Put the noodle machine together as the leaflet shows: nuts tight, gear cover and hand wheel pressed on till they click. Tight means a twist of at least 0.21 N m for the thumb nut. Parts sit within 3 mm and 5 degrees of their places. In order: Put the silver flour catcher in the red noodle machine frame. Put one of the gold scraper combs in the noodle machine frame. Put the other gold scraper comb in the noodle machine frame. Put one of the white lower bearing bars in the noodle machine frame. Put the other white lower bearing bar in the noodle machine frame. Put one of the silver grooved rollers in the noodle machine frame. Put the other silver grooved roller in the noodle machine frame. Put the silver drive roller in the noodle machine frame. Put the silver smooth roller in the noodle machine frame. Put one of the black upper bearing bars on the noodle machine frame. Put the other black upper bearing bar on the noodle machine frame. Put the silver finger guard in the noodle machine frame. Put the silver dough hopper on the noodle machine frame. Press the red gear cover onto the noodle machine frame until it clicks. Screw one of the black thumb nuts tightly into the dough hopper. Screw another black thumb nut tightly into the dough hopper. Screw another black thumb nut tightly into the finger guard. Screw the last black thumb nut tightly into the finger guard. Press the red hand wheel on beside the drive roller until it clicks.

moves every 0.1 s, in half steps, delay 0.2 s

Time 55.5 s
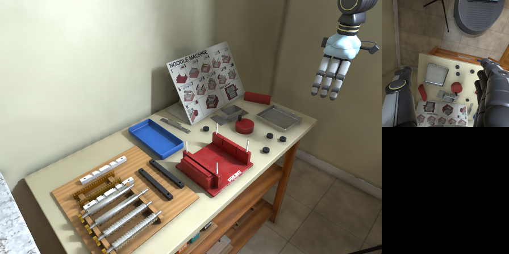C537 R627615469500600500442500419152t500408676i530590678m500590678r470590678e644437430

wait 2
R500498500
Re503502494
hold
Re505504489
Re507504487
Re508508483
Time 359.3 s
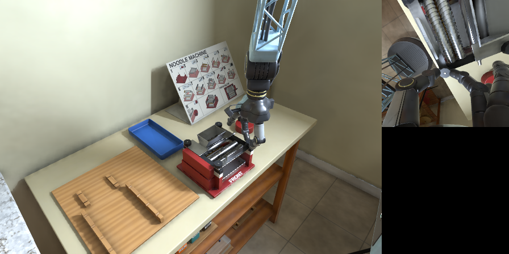C537 R550649429500600501474499597020t500477675i530610668m500520677r470610668e553481367

Ri500492504r500496502
R500498502498504500500i500494503r500500499
R500498502498516500500i500495502r500497501e489508489
R500500500500528500500
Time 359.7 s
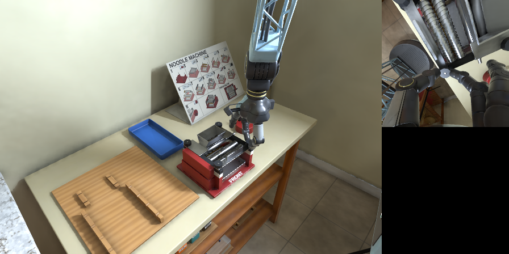C537 R550649429500600501477499597020t500477675i530599674m500520677r470601674e553481367

R498500500500534500500i500497501r500494503
R500500500500532500500
R500500500500520500500
hold
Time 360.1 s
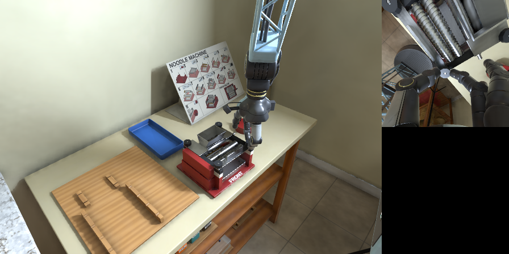C537 R550649429500600501496499600020t500477675i530595676m500520677r470597675e550483364

hold
Rt500519493m500472487r500499500
Rt500507498m500490497
Rt500499500m500500501r500501500
Rm500501500r500501500
Rt500499500
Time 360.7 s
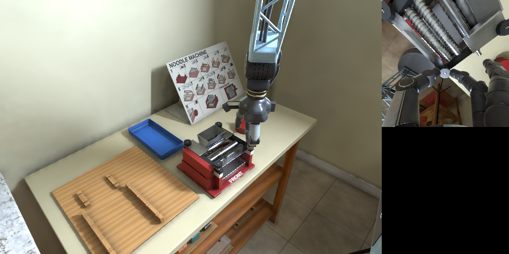C537 R550649429500600501501499600020t500476675i530595676m500520677r470595676e550483364

R500500500500502498500m500500499
Rt500498499m500502499
Rt500493500i500510495m500508500r500509495
R500496502500500502500t500488500i500517491m500513500r500517490
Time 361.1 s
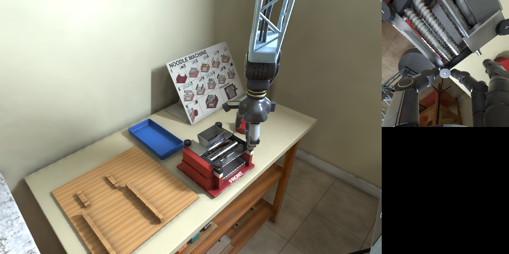C537 R550649429501600501502499600025t500474676i530595676m500522678r470596676e549484364

R502490502t500487501i500517491m500514501r500520487
R502474500t500487500i500516489m500512500r500516489
R500458500t500488500i500514489m500511500r500513491
R500444504500498500500t500488500i500511491m500511500r500508493
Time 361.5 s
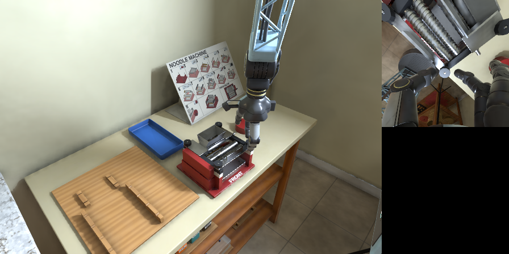C537 R551648429500600501502499600049t500463676i530611668m500535678r470613666e551482362

R501442514500494498500t500487500m500511500r500505496
R504462536503488494500t500487500m500512500e498498484
R504488558505482489500t500487500i500502499m500512500r500502499e476522505
R505520586506474485500t500488500m500511500e457546535
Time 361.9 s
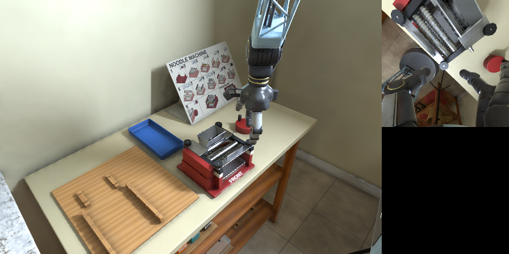C537 R551636431501600501499499600076t500449676i530623658m500548678r470624658e555477357

R509540606508468483500t500493500e448564558
R510554616508464483500t500496500m500504500e443576566
R508558616508462481500e445582570
R511560618508462479500e451586570
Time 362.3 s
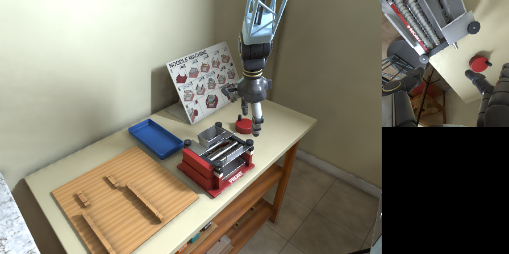C537 R553641450511599507478495598099t500438676i530625657m500560678r470625657e545490368

R511560618508464479500e457588567
R510562608506466481500e464588562
R508562592504470483500e470584556
R505556566505480487500e478570541
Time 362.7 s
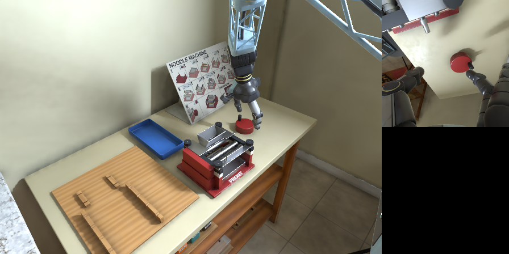C537 R555654475523596515452498588101t500437676i530625657m500561678r470624657e535509383

R502546542503488494500e485550528
R500530520504492498500
R501518506
R500508500
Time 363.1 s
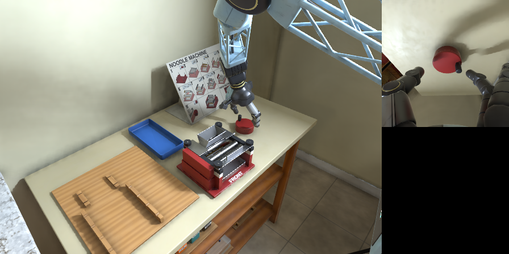C537 R557665488528594519441502581101t500437676i530625657m500561678r470624657e532520390

hold
hold
hold
hold
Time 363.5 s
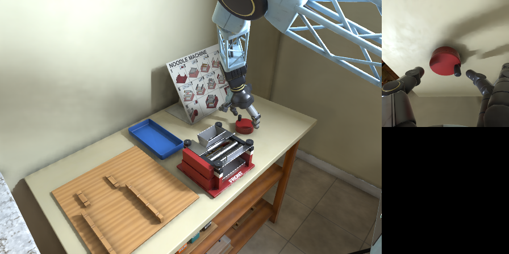C537 R557666488528594521440501580101t500437676i530625657m500561678r470624657e532521390

R500506500
R500514502
R500524502
R500530500500500502500
R500526500
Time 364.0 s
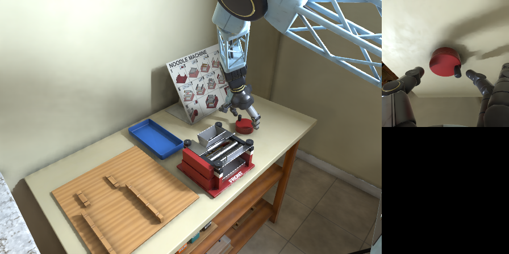C537 R557668488528594521440501580101t500437676i530625657m500561678r470624657e531523391

R500518500
R500510500
hold
hold
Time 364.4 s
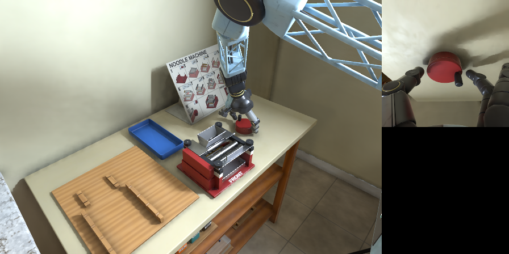C537 R556673488527594521440500580101t500437676i530625657m500561678r470624657e531525393

hold
Rt500506500m500496500
R500502500t500507500m500495500
R500500500m500495500
Rt500502500m500495500
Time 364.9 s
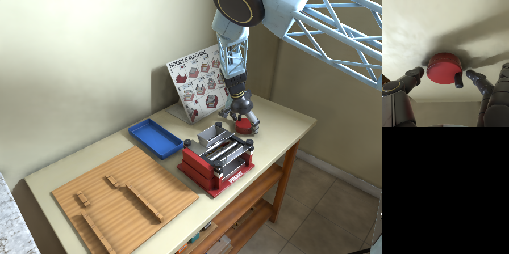C537 R557673488527594521440500580097t500439676i530625657m500559678r470624657e531525394

Rm500495500
Rt500501500m500495500
Rt500502500m500495500
Rt500503500m500495500
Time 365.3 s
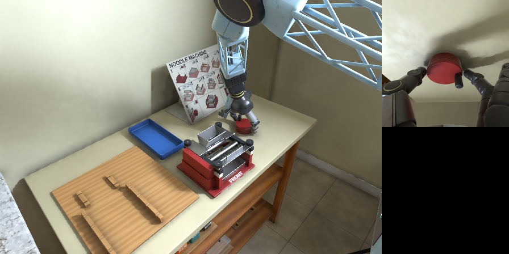C537 R557673488527594521440500580088t500442676i530625657m500553678r470624657e531525394

Rt500505500m500495500
Rt500505500m500495500
Rt500501500m500499500
Rt500510499i500498502m500484498r500499501
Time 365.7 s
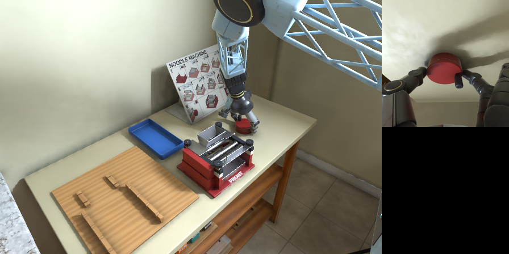C537 R557673488527594521440500580080t500445676i530625657m500549678r470624657e531525394

Rt500521498i500495505m500468494r500495504
R500498500t500529495i500492507m500457488r500491507
R500496500i500492507r500492507
R500492500498502500500t500531494i500492506m500457487r500492506
R500484496494500505500i500491506r500492506
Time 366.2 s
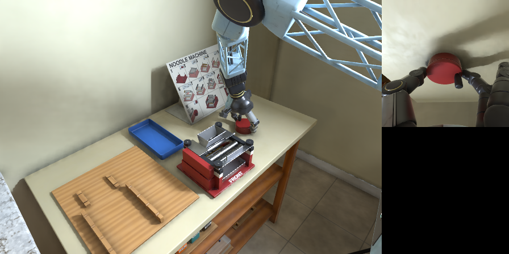C537 R557673488527594521440500580076t500447676i530618663m500546678r470617664e531525393

R499476490487498513500t500530495i500493505r500492505e539454530
R500472480475498527500i500492505r500492505e564436551
R497472472464498538500i500492505r500493504e580438568
R496474466455496547500i500495503r500493504e583456580
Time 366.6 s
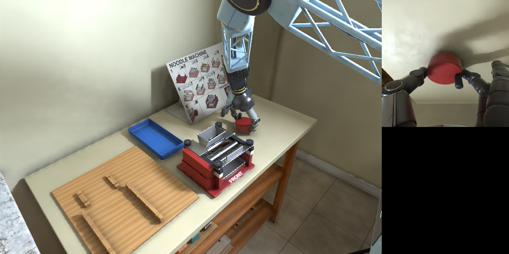C537 R556669486518598512439502579076t500447675i530609670m500546678r470607670e539517399

R494480462451496553500i500496502r500494503e575484584
R492484465454496555500e576498590
R493488469457498551500i500497501r500496502e583508596
R495488468457498549500i500496502r500496502e587516597
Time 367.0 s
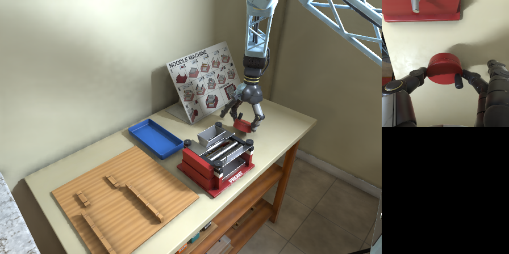C537 R554665477484597480436505576076t500447675i530602673m500546678r470600674e554511415

R494490466457498549500
R494492464455498551500i500496502
R494492464455500553500
R494492462454500555500e584578590
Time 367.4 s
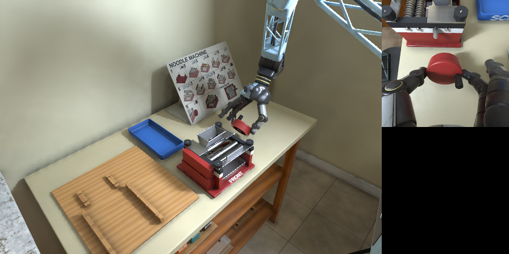C537 R551662470454576454432504574076t500447675i530598675m500546678r470596676e571516434

R494492464459500549500e568582575
R495494472466500540500e554570557
R496494482479500526500i500498500r500499500
R499498492487502513500
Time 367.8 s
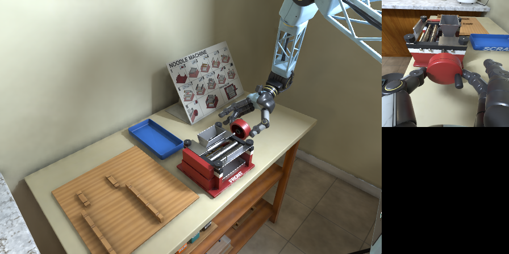C537 R550660462435542437431502572076t500447676i530596676m500546678r470596676e585530448

hold
R500500498498500502500
R500500498
hold
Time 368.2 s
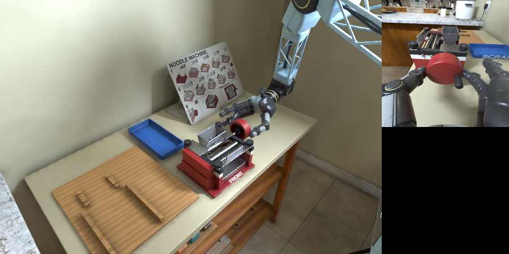C537 R549660461432534435431501573076t500447676i530594676m500546678r470595676e588534451

hold
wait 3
R496500496
R493500493
R491500491
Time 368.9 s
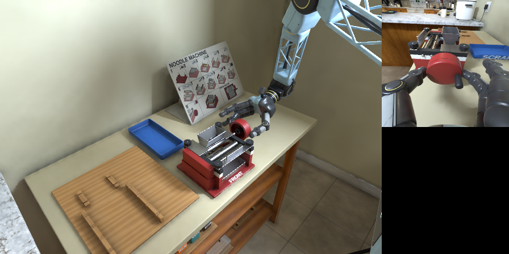C537 R549660461432534435431501573076t500447676i530594676m500546678r470595676e588534451

R491500493500502498500
R491500493
R493500491
R493498493
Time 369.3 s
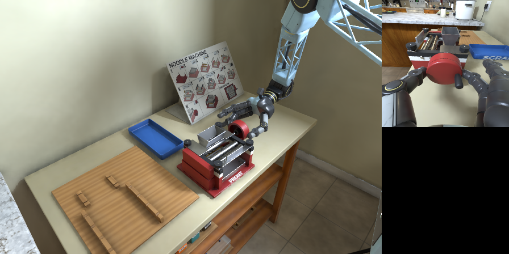C537 R547660459432534436432502573076t500447676i530594676m500546678r470595676e587533450

R493498495
R493498495
R493500493
R491500493
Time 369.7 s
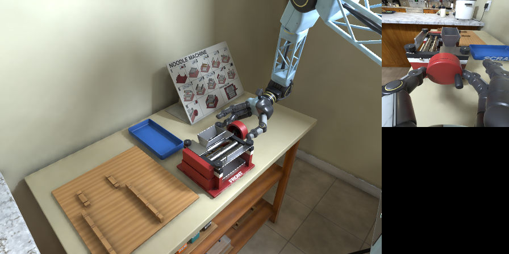C537 R546660458432535436432502573076t500447676i530594676m500546678r470595676e586533449

R491500491
R491498491
R491498491
R491500493
